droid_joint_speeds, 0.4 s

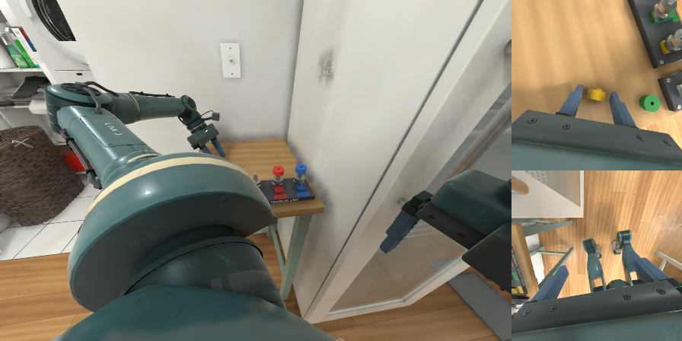R joints 111 5 -77 105 -66 98 -76, 283 56 167, 0 0 -100, 0 -100 0, 110. L joints 64 123 -86 78 139 -79 -100, 175 648 30, 35 -37 -86, -73 -68 -1, 49. Torso joints 255. Base. Head 65 36. Camera 66 79 379, 34 73 -59, 90 -43 0

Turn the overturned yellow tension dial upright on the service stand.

[0.00, 0.00, 0.00, 0.00, 0.00, 0.00, 0.00, 0.00, 0.30, -0.09, -0.29, -0.26, 0.20, -0.18, -0.21, 0.56, 0.001, 0.000, 0.000, 0.000, 0.00, 0.00]
